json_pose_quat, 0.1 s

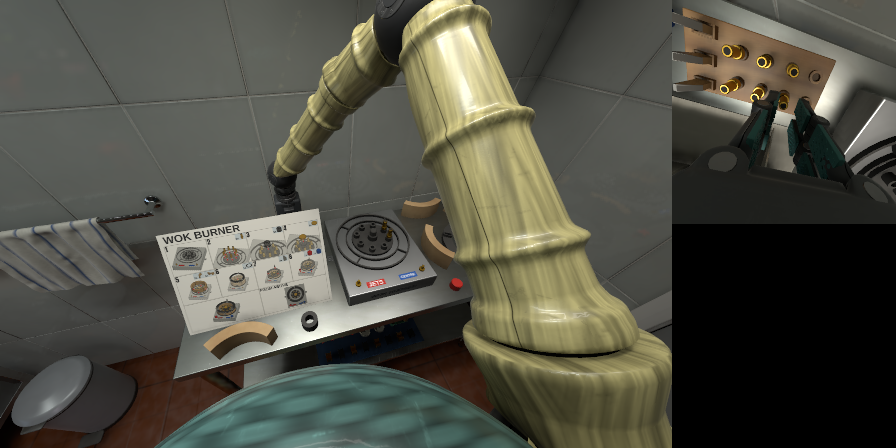R 732 53 98, 0 1 -100, 12 -99 -1, 23. Base. Camera 132 -13 679, 72 -11 -69, -16 -99 0
{"arm": {"position": [0.732, 0.053, 0.098], "rotation": [0.003, -0.998, -0.059, 0.002], "gripper": 0.023}, "base": [0.000, 0.000, 0.000]}

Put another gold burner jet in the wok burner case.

{"arm": {"position": [0.733, 0.053, 0.091]}, "base": [0.000, 0.000, -0.001]}
